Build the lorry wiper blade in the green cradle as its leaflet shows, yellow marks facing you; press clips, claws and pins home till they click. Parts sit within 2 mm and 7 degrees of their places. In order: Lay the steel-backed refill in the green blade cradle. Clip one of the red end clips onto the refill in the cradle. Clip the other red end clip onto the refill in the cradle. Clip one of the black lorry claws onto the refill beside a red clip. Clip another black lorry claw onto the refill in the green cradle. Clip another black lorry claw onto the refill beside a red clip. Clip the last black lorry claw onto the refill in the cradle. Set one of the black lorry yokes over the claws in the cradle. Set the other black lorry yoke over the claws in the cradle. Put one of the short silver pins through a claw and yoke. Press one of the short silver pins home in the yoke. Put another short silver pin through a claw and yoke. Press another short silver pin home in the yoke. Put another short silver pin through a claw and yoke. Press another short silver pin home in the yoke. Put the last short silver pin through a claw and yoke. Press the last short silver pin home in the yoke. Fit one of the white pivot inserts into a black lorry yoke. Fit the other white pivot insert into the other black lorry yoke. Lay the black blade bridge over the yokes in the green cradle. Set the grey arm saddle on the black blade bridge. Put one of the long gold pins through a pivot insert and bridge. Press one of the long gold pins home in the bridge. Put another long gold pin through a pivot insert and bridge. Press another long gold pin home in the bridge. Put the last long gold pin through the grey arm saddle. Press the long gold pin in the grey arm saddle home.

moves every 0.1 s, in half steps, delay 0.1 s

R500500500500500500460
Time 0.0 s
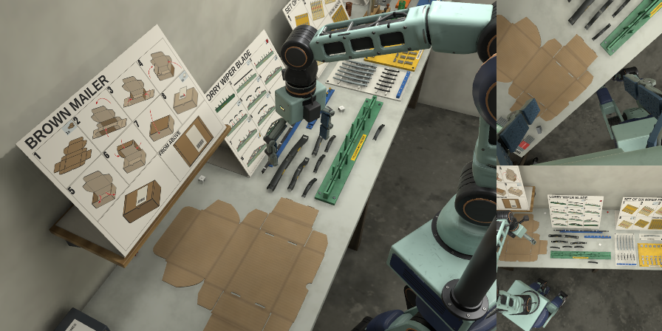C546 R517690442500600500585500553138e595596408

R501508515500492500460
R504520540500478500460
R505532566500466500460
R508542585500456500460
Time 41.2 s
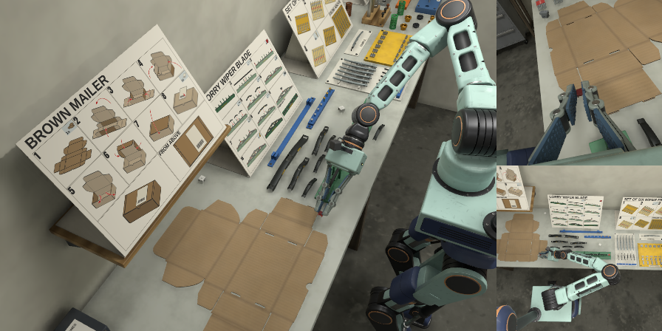C546 R538752445457561433416500555011e632665533

R540524510500486500500
R516512506
hold
hold
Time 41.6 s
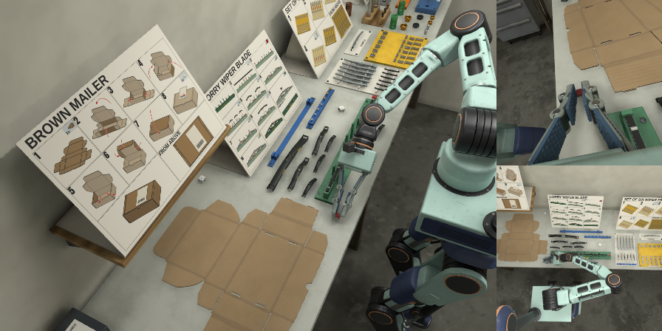C546 R548757447464560429411500545011e642673533

hold
hold
R499508503502500499500
R499516503
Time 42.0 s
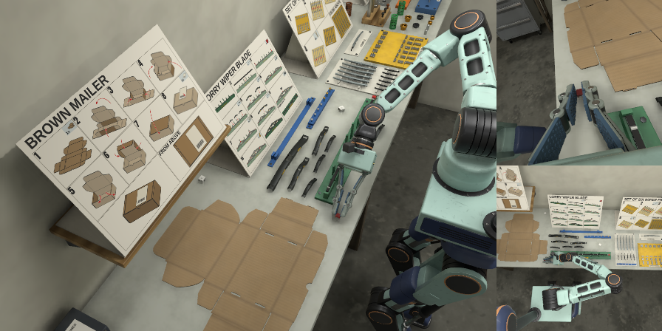C546 R548757447464560429411500545011e641673533

R500516500501500497500
R500512500
R500506500
hold
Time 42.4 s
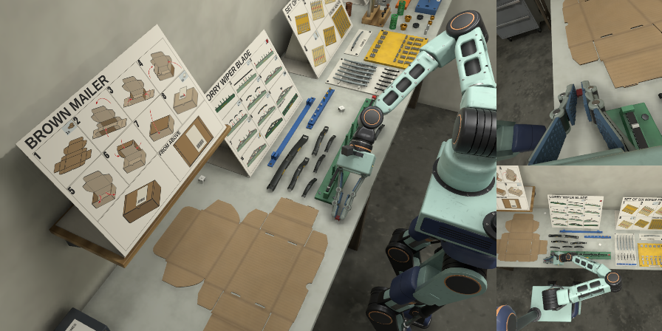C546 R548760447465561429411501545011e639673533

hold
R500502500500500500510
R500502500500500500509
hold
hold
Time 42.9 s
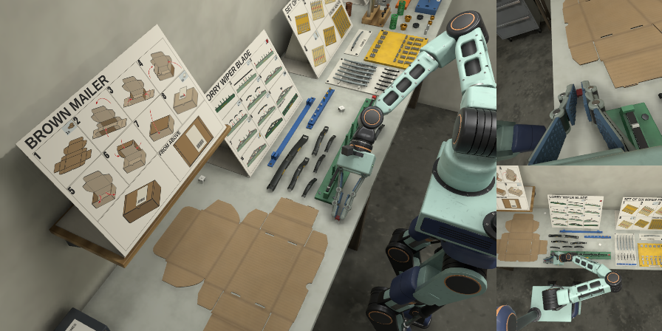C546 R548760447465561429411501545011e639674533

hold
hold
hold
hold
R500494500
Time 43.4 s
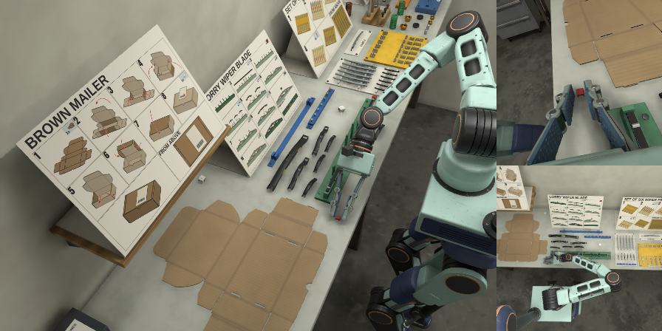C546 R548761447465561429411501545021e639674533

R500482500
R496472502507500497500
R489466505520500490500
R478470506533500482500e402350467
